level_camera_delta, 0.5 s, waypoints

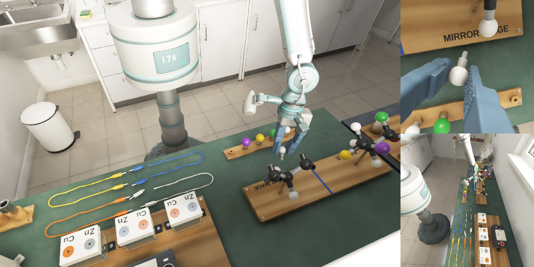R 228 584 462, -9 97 -21, -99 -7 11, 23. Base. Camera 683, -3 73 68, 100 4 0

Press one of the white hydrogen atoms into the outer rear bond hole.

R481442470503566489477
